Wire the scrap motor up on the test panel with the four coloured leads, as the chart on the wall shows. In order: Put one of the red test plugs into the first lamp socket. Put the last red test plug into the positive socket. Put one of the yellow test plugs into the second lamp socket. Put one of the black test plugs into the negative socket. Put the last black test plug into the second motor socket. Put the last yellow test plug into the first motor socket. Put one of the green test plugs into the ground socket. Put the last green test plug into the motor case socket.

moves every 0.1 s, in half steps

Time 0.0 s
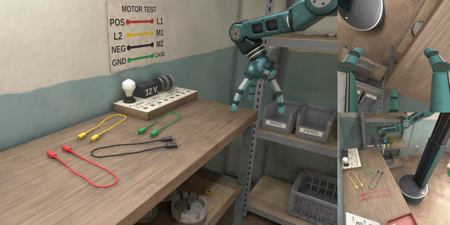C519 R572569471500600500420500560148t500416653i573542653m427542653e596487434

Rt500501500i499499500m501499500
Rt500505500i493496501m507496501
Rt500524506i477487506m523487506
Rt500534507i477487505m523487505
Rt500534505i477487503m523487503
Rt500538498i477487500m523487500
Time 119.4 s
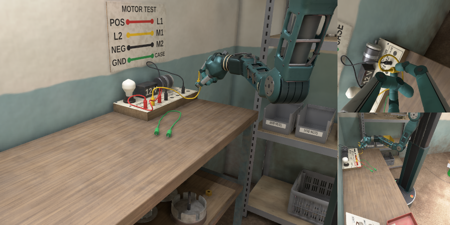C519 R532563530448565556545576454021t500530606i511506650m488507650e574540423

R517484498
R492480491
R471478482
R458478476
R451482475
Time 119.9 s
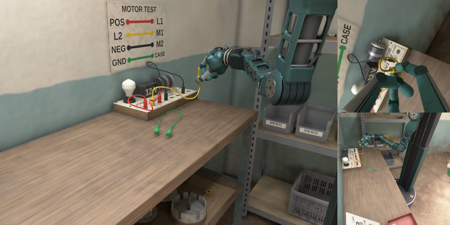C519 R529558526448565556546576454021t500530606i511506650m488507650e574541421

R447488480
R446496487
R449514500
R451530509
R455542517
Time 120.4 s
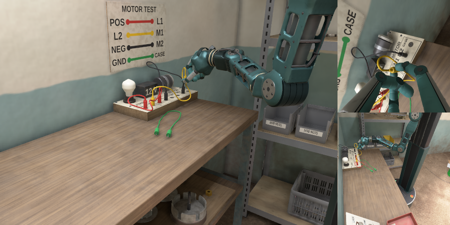C519 R516560524448565556546576454021t500530606i511506650m488507650e571541420

R458546520
R473530514
R491510505
hold
hold
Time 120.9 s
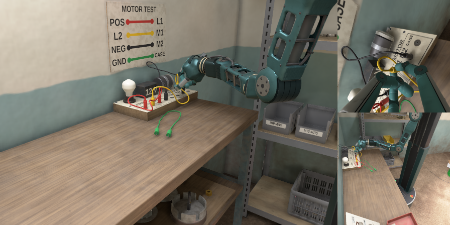C519 R510566527448565556545576454021t500530606i511506650m488507650e569540424

hold
hold
R498502499503506503500
R500502497505514504500
R499504494506522505500
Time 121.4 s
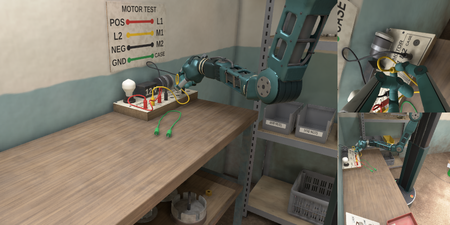C519 R510566527450563559542577453021t500530606i511506650m488507650e569540423

R499504494506530505500
R497504495504534501500
R494500498503534500500
R496500499498532499500
R497502500493528497500
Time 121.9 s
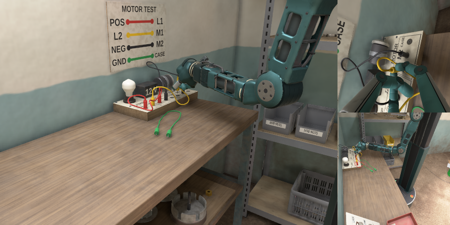C519 R509567527468560573526580446021t500530606i511506650m488507650e567541419

R499504502493522497500
R497502503494516498500
R499502502496510499500
R500506500
R500512500
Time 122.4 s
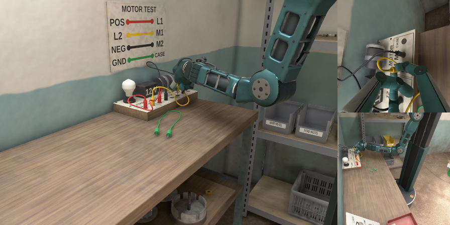C519 R509568527479565573520576438021t500530606i511506650m488507650e564540420

R500514500
R500510500
hold
hold
R500510500
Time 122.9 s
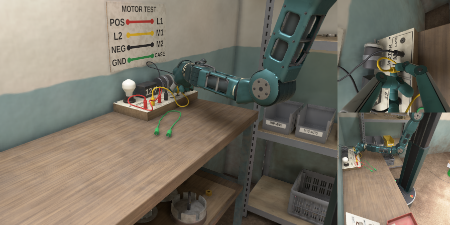C519 R509570527479564574520576439021t500530606i511506650m488507650e564540421

R500516500
R500520500
R500522500
R500524500
R500526500
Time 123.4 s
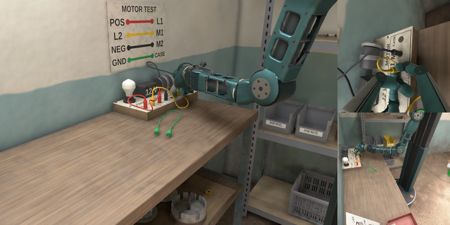C519 R509572527479564574520577439021t500530606i511506649m488507650e563540421

R499522502
R500526500
hold
R500522500t500500499
R500514500
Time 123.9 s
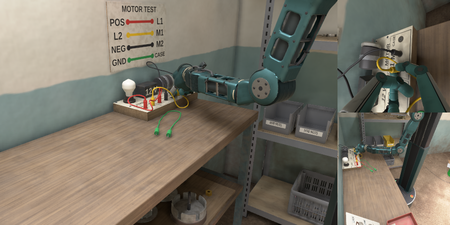C519 R509573527479563574519578440021t500530606i511506649m488507649e563540421

R500506500
R500500500
R500496500t500500501
R500496500
hold
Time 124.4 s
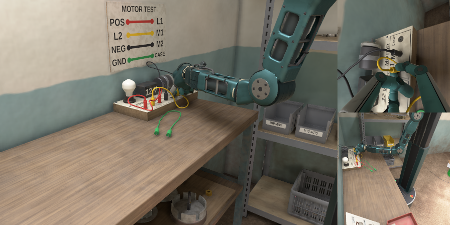C519 R509572527479565573520576438021t500530606i511506649m488507650e563540421

hold
hold
Ri499499497m501499497
Rt500500499i509505498m491505498
Ri509505498
Ri509505498m491505498
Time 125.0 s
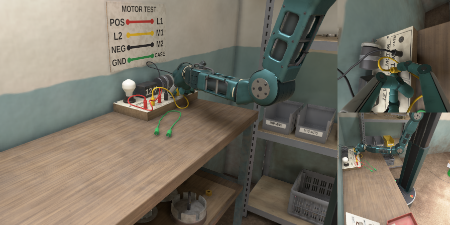C519 R509572527479565573520576439026t500530605i515508648m484509648e563540421

R501500498i506504502m495503502
Rt500500501i502501504m500500504
Ri499499504m508495502
Rt500500501m504498503
Ri498499502m501499502
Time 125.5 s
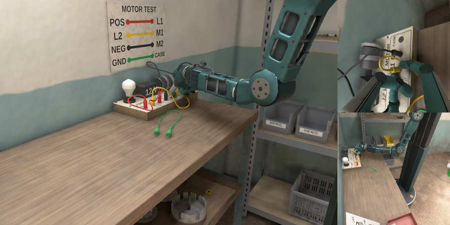C519 R509572527479565573520576439032t500530606i520512651m483510651e564540421

hold
Ri499499501
hold
R501498498
R506486487503500503500
R513470472506502505500
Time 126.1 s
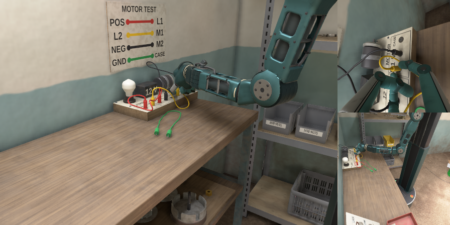C519 R510570525478563574519577440032t500530606i519511652m481511652e564540419

R514458444503510513500
R513452423495518522500
R507460415488522524500
R499472422481524523500
R492482427474522520500
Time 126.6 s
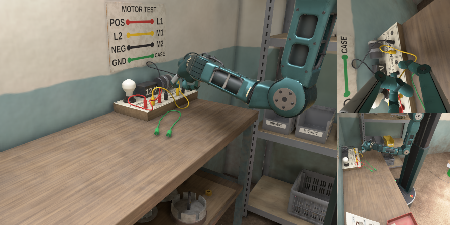C519 R512560505479566572493573432032t500530606i519511652m481511652e571542408

R489490432469518519500
R488494436469516516500
R488496439466516514500
R485498439463512511500
R484500443463510511500
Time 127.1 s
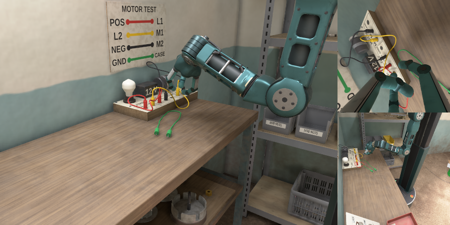C519 R509559488478582552475547415032t500530606i519511652m481511652e570542408

R484502446462510508500
R483504451461508507500
R485508455461506507500
R486508457462504505500
R486508460461504504500
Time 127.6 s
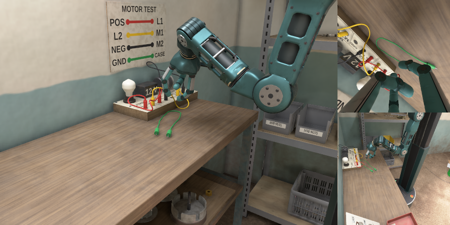C519 R505561474474594523467513406032t500530606i519511652m481511652e563541412

R485510462461502504500
R485510465462500503500
R485512467460500501500
R484514469460498501500
R484514469460496501500
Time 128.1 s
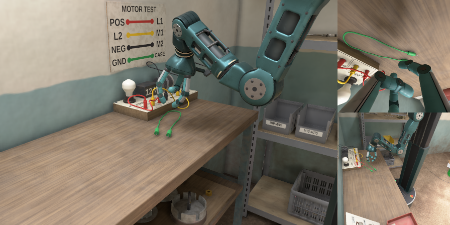C519 R501564465472596491467482407032t500530606i519511652m481511652e556539419

R483516471460494501500
R481520472463494501500
R480524474463490501500
R479526475463488501500
R480530481463488498500
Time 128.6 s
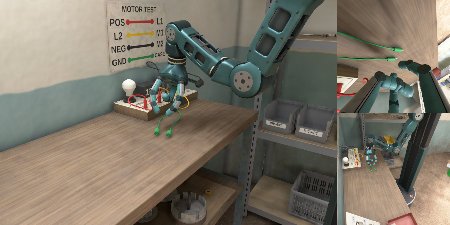C519 R495570455475585453475448419032t500530606i519511652m481511652e552536426

R479532485467490494500
R479534494475492493500
R482532500485494496500
R489520501
hold
